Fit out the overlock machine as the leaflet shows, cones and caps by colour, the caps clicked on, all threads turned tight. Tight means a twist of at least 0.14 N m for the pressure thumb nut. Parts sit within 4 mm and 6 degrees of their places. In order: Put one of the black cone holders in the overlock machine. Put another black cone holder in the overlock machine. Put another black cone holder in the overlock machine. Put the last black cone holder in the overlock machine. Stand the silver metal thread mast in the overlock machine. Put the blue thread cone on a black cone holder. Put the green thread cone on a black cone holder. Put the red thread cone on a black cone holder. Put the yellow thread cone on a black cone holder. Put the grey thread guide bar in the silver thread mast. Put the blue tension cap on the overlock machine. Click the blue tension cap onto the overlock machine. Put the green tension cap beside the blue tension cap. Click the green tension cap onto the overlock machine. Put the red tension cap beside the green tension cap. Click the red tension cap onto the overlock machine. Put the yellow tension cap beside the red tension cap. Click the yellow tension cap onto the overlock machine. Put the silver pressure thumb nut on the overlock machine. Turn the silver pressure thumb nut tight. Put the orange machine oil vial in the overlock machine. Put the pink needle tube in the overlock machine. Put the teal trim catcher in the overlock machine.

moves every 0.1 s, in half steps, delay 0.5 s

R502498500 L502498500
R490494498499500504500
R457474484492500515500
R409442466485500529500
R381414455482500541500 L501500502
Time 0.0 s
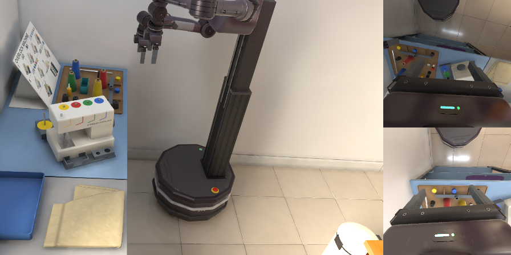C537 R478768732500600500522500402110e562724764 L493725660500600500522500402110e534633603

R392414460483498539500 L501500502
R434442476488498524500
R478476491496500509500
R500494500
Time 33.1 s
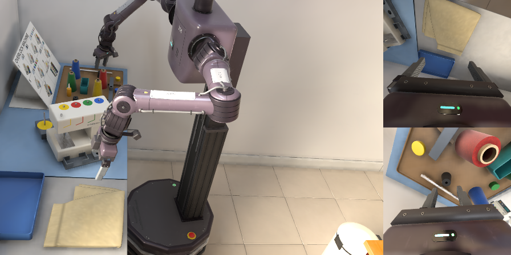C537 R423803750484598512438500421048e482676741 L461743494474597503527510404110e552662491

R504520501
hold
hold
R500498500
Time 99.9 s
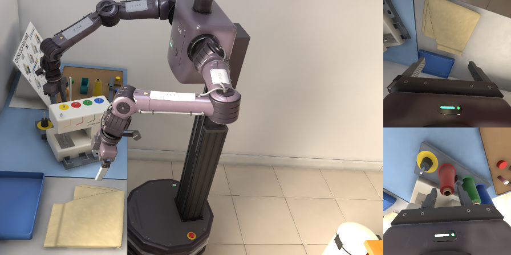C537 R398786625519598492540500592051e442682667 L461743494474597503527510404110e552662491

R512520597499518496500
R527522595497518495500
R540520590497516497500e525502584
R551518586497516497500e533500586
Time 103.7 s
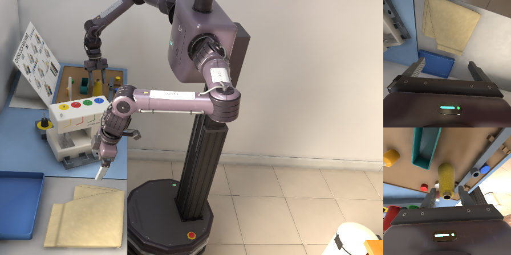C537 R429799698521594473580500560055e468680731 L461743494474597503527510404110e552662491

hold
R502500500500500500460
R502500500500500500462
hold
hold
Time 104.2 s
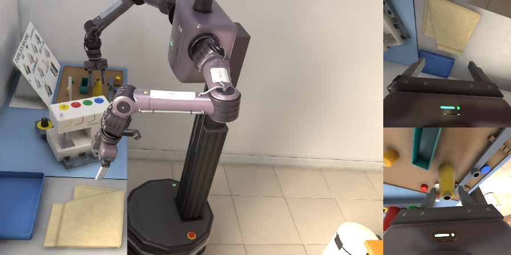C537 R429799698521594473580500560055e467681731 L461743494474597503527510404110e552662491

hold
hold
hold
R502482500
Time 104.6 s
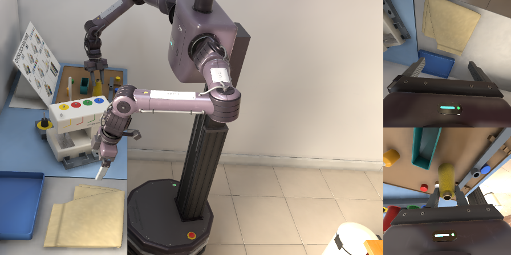C537 R429799698520594473580500560037e468681731 L461743494474597503527510404110e552662491

R499464496500502500500
R485450476500508500500
R470446452500514500500
R451452429500518500500e467488476
R439464420500522498500e456498461
R431466420500524500500e454508458
R432470422500524500500e456506452
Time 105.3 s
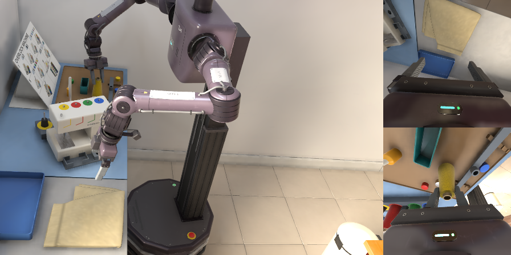C537 R429796698520594472581500559037e469679732 L460743494474597503527510404110e552662491

R430468424500522502500
R427466425500522502500
R430466424500524500500
R433466420500524500500
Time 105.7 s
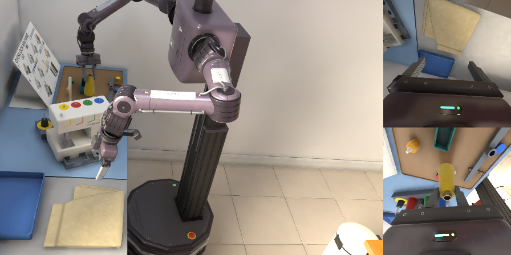C537 R418786684516594470588500548037e464677729 L461743494474597503527510404110e552662491

R440468416500524502500
R445468413500524502500
R456468409500524500500
R465468405500524500500
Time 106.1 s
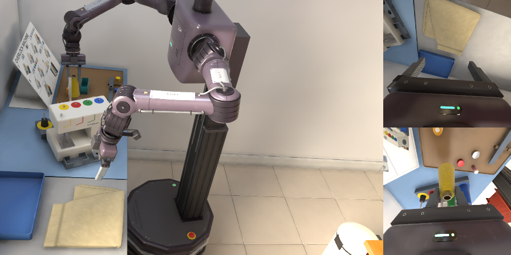C537 R400778665510594468596500529037e453678715 L461743494474597503527510404110e552662491

R476472402500524502500
R488480403500522502500
R501496416500520500500e490506440
R507506434498516500500e491508451
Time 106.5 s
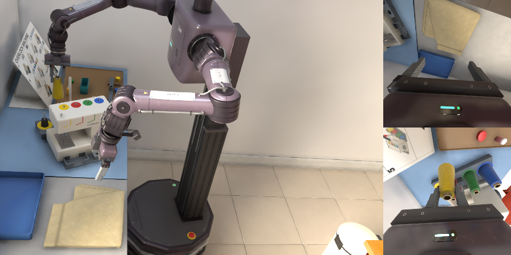C537 R387772648504594466599500513037e447679704 L460743494474597503527510404110e552662491

R506510456498512501500e494510466
R506510473
R507504489500502500500
R504500499500502500500
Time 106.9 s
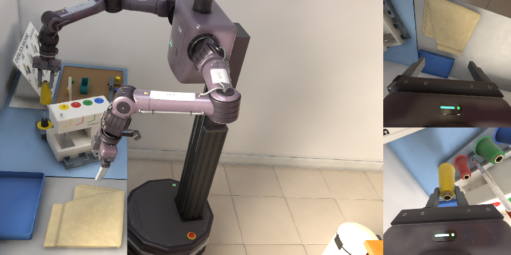C537 R381767626498594466600500495037e442679690 L461743494474597503527510404110e552662491

hold
hold
hold
hold
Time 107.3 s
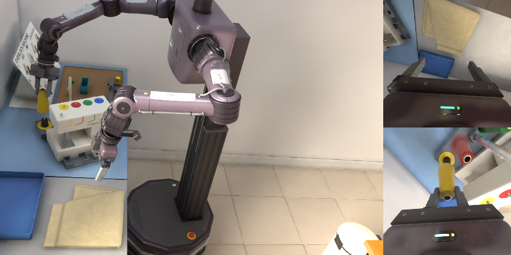C537 R382769615495594466599500486037e442681683 L461743494474597503527510404110e552662491

R503498505
R503498507
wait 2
R503498503
hold
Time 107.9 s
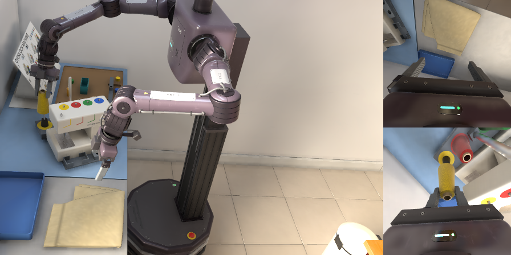C537 R382769614495594466599500485037e442681683 L461743494474597503527510404110e552662491

R505504503
R508518502
R506534499
R504550501
R503558503
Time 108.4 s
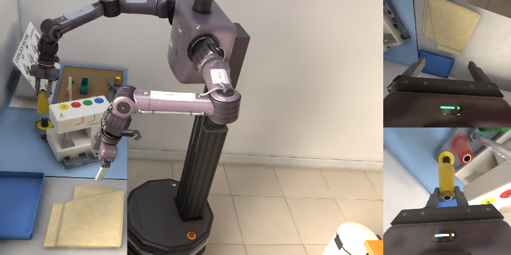C537 R382770615495594466599500485037e442681683 L461743494474597503527510404110e552662491

R503560503
R501550502
R503534503
R503520503
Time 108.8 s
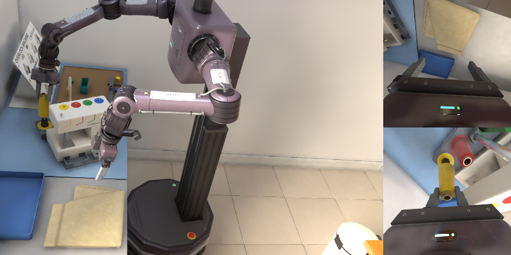C537 R383775614495594466599500485037e442683682 L461743494474597503527510404110e552662491

R503512503
R503504503500500500514
R503500503
hold
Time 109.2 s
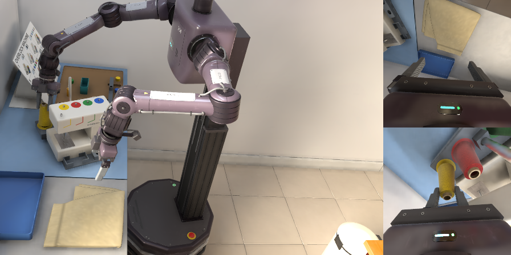C537 R383788614495594466599500485037e444691676 L461743494474597503527510404110e552662491

hold
hold
hold
hold
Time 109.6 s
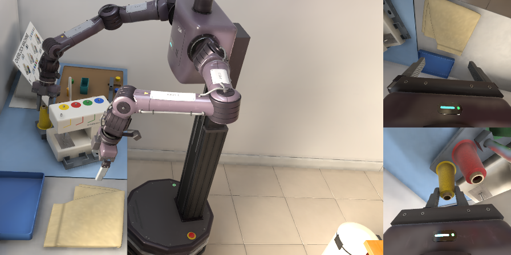C537 R383790614495594466599500485037e444692675 L461743494474597503527510404110e552662491

hold
R503478503
R503456507
R503440531502498500500
R504440561506496499500
R509458584506494499500
R516484596507494497500e505480557
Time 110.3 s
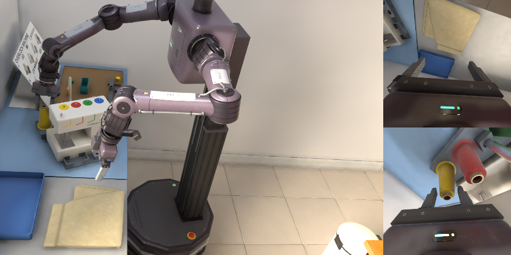C537 R383790614495594466599500485051e444691676 L461743494474597503527510404110e552662491

R524508600509494498500e513486557
R530520598508494500479e515494557
R541526594509494498500
R549526590509492498500
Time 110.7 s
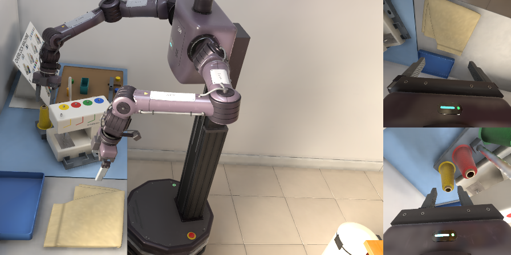C537 R383778623495595469599501487051e443684689 L461743494474597503527511404110e552662491

R555526587508492500500
R560526584508494500500
R565526579508494500500
R566526575508494500500
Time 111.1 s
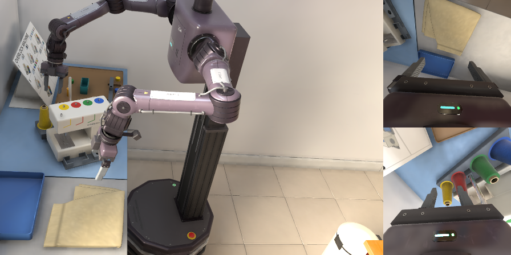C537 R388780642497597474600501491051e446682700 L461743494474597503527510404110e552662492

R571528572508494500500
R572526570508494500500e535492543
R574526571508492500500e534490539
R572526570508492500500
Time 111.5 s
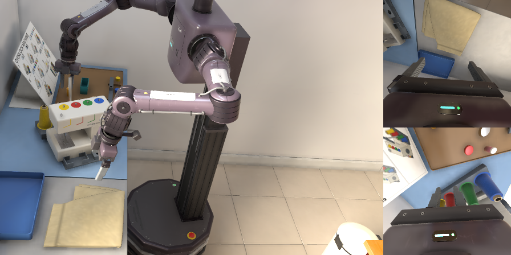C537 R401786663499598481600500497030e455682718 L461743494474597503527510404110e552662491

R572526570508494500500
R571526572508494500500
R569526572508494500500
R565524571508494500500
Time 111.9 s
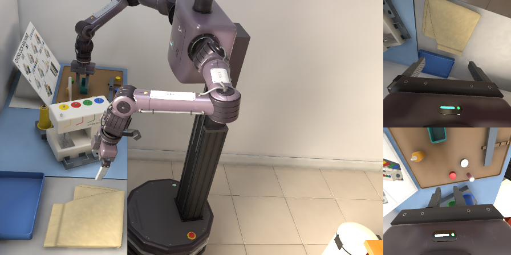C537 R415792677500599487600500501030e462681726 L461743494474597503527510404110e552662491

R555520564508494502500
R541516553506496501500
R528512538504498501500
R517508525502498500500
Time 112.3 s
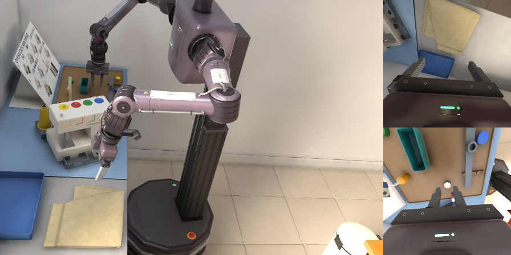C537 R432798694500600494600500507030e475678737 L461743494474597503527510404110e552662491

R509502513
hold
hold
hold
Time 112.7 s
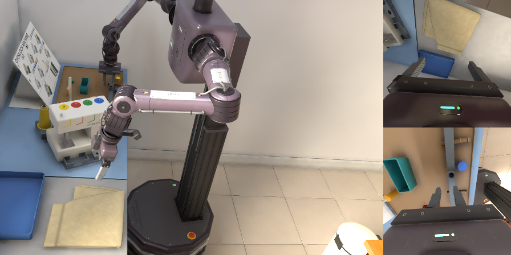C537 R443803707500600499599500511030e481677741 L461743494474597503527510404110e552662491

hold
hold
R500500498
R499500496
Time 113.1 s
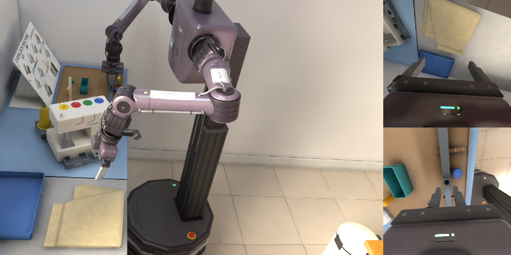C537 R445804710500600500599500512030e482676741 L461743494474597503527510404110e551662491

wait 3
R504512501
R504526501
R504538501502502500500
R502546500
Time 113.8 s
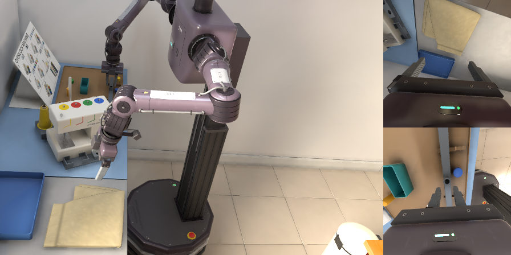C537 R444804709500600500599500511030e482677741 L461743494474597503527510404110e552662491

R502544500
R502534500e474516479
R502520500e483510486
R500510500500500500500
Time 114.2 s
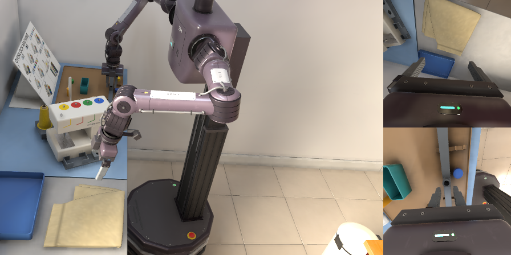C537 R445808709500600500599500511030e480678740 L461743494474597503527510404110e552662491

hold
hold
R502498500500500500469
hold
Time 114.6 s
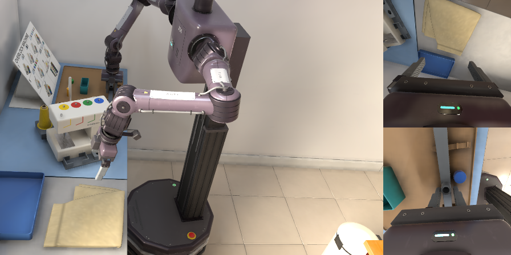C537 R445817709500600500599500511030e474683735 L460743494474597503527510404110e552662491

hold
hold
hold
hold
hold
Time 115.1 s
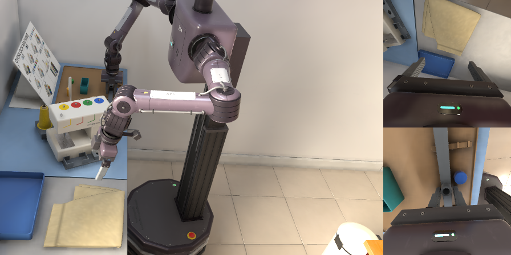C537 R445818709500600501599500511030e474684735 L461743494474597503527510404110e552662491

hold
R502482500 L500496518506504501460
R500462498498502501500 L494494542514506503460
R504440484498504501500 L491492566521510505460
R507422471500504500500 L488490584527514506500
R507414454500508500500 L485488591529516507460
R508412442500510500500 L485490591530516505460
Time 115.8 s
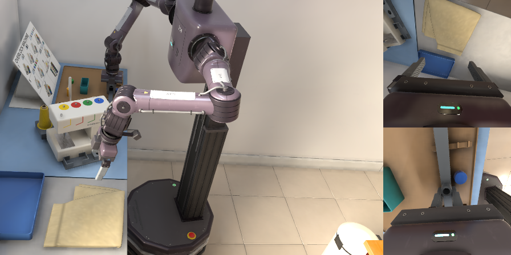C537 R445817709500600501599500511021e475683736 L461743494474597504526511404110e552662491

R508412438500510498500 L484488593532516505460
R508414438500510498500 L486488593532516504473
R508414438500510500500 L488486592532516504500e471490501
R510414439500510500500 L488486592533516502500e465494502
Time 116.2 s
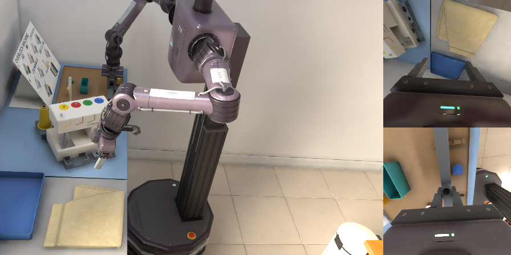C537 R445805706500600500600501508021e480678740 L458742507472594520519525405086e551662491

R510414439500512498500 L488486592531516501500e461498501
R510414439500512498500 L488486592531516501500
R508414438500510500500 L487484589531516499500
R508416438500510500500e453488472 L489486588531514497500
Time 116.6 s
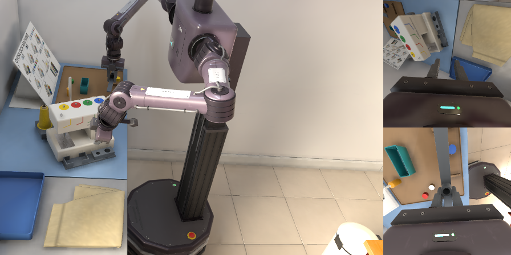C537 R447786692500600500600500501021e483673742 L455740528473586544507547412030e547662491

R509424445500508498500e452484470 L492486578527512498500
R508432450500508498500 L494488568523512497500
R509434453500508500500 L493488566523512497500
R508426448498508500500e458426459 L492486576528512496500e450518513
